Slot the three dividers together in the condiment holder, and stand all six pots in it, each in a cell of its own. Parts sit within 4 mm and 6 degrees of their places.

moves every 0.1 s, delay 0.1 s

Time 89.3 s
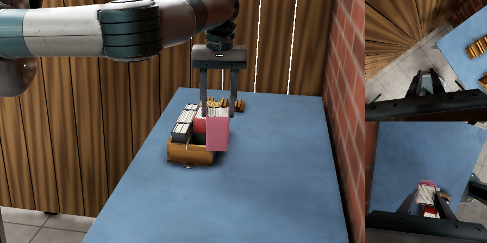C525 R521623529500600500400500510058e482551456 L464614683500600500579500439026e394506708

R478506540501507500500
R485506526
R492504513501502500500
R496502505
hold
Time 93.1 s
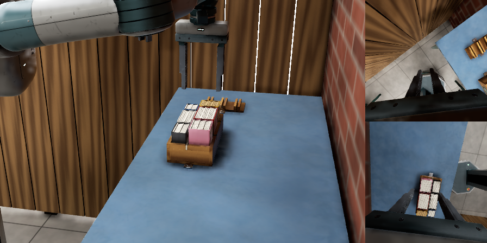C525 R513612543500600500402500518080e484544463 L464614683500600500579500439026e394506708

hold
hold
hold
hold
hold
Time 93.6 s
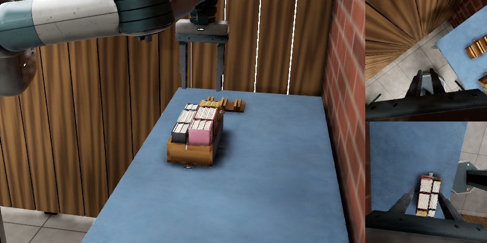C525 R514612543500600500402500518080e484544463 L464614683500600500579500439026e394506708

hold
hold
hold
hold
hold
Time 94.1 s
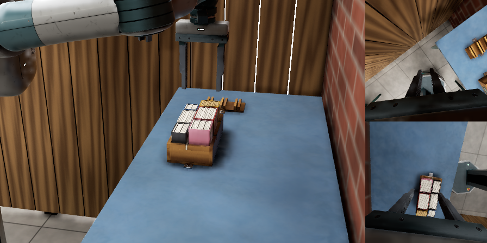C525 R514612543500600500402500518080e484544463 L464614683500600500579500439026e394506708

done
